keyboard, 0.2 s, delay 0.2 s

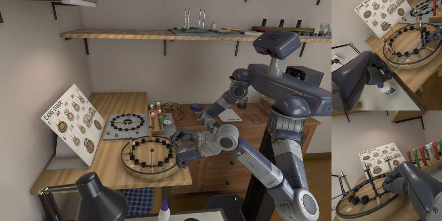R 52 578 809, -77 31 -56, -64 -48 61, 0, tips 11 42 125, 18 49 125, 6 45 64, -11 43 56, -22 41 51. L 85 532 597, -9 98 17, 96 13 -24, 0, tips 15 -41 125, 17 -51 126, 6 -45 63, -10 -43 56, -22 -42 50. Base. Camera 639, 1 44 90, 100 -3 0

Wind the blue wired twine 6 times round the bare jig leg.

L> a39 r23 w14 i1
